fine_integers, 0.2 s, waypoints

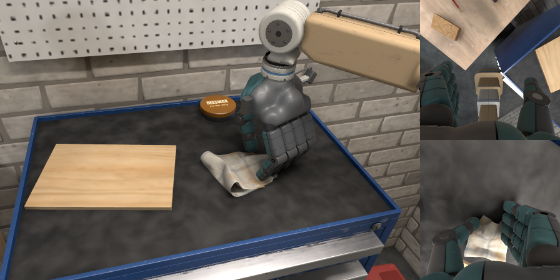R 404 -562 989, 0 0 -100, -93 37 0, 51, tips 0 -37 179, 43 40 183, 14 40 183, -14 40 183, -43 40 183. L 655 -26 1133, 0 0 -100, 0 -100 0, 156, tips 0 97 180, 43 -93 183, 14 -93 183, -14 -93 183, -43 -93 183. Camera 230 3 1456, 38 -70 -61, -87 -50 4
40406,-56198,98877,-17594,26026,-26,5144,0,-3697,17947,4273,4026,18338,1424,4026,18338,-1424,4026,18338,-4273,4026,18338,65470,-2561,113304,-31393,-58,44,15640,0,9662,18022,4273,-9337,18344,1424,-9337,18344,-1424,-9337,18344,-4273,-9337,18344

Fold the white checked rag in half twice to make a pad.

40464,-56196,100008,-17574,26010,-154,1181,0,-697,16847,4273,2526,18038,1424,2526,18038,-1424,2526,18038,-4273,2526,18038,65511,-2600,113291,-31389,-56,46,15640,0,9663,18022,4273,-9337,18343,1425,-9337,18343,-1424,-9337,18343,-4273,-9337,18343
